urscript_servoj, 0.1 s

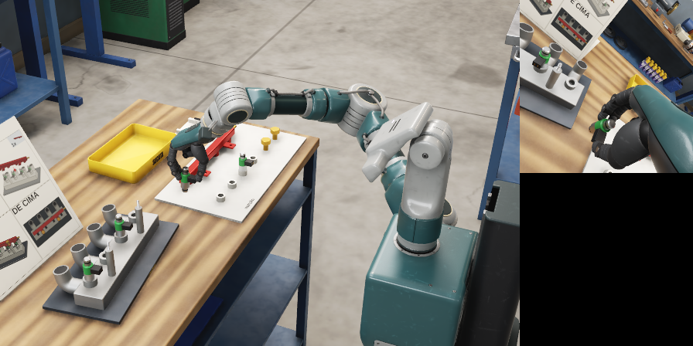R joints 112 52 -92 98 78 -78 47, 599 -189 145, 0 -1 -100, 100 2 0, 29, tips 15 24 124, 25 68 125, 6 68 126, -10 41 57, -22 42 51. Torso joints 511. Base. Camera -79 1056 1053, 32 -78 -54, -92 -38 1
servoj([1.9504, 0.9022, -1.6027, 1.7160, 1.3678, -1.3546, 0.8159])
rq_move(178)
set_thumb([0.015, 0.024, 0.124])
set_index([0.025, 0.068, 0.125])
set_middle([0.006, 0.068, 0.126])
set_ring([-0.010, 0.041, 0.057])
set_little([-0.022, 0.042, 0.051])
set_torso([0.511])
set_base([0.000, 0.000, 0.0000])

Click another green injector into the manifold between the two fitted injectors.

servoj([1.9611, 0.7654, -1.5941, 1.6423, 1.3734, -1.3630, 0.8536])
rq_move(218)
set_thumb([0.020, 0.063, 0.108])
set_index([0.021, 0.047, 0.118])
set_middle([0.006, 0.046, 0.116])
set_ring([-0.010, 0.042, 0.056])
set_little([-0.021, 0.042, 0.051])
set_base([0.000, 0.000, 0.0001])
